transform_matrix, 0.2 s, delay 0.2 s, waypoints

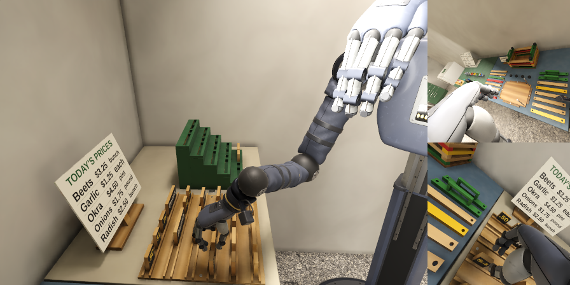R 548 -346 89, 0 0 -100, 66 -75 0, 22, tips 15 28 125, 24 66 125, 6 65 126, -10 40 66, -21 38 59. L 505 -68 535, 0 0 -100, -100 0 0, 96, tips 15 12 123, 21 -106 124, 4 -106 125, -13 -107 122, -28 -104 102. Base. Camera 900 52 633, -62 -67 -41, -72 69 -3
right matrix: 0.748 0.664 -0.003 0.548 0.664 -0.748 -0.005 -0.346 -0.006 0.001 -1.000 0.089; gripper: 0.022; thumb: 0.015 0.028 0.125; index: 0.024 0.066 0.125; middle: 0.006 0.065 0.126; ring: -0.010 0.040 0.066; little: -0.021 0.038 0.059
left matrix: 0.000 -1.000 -0.001 0.505 -1.000 0.000 0.000 -0.068 0.000 0.001 -1.000 0.535; gripper: 0.096; thumb: 0.015 0.012 0.123; index: 0.021 -0.106 0.124; middle: 0.004 -0.106 0.125; ring: -0.013 -0.107 0.122; little: -0.028 -0.104 0.102
base: 0.000 0.000 0.000

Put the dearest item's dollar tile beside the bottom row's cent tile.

right matrix: 0.747 0.665 0.002 0.553 0.665 -0.747 -0.002 -0.342 0.000 0.003 -1.000 0.081; gripper: 0.023; index: 0.024 0.065 0.125; middle: 0.006 0.066 0.126; ring: -0.010 0.041 0.066; little: -0.021 0.039 0.059
left matrix: 0.000 -1.000 0.000 0.505 -1.000 0.000 0.000 -0.068 0.000 0.000 -1.000 0.536
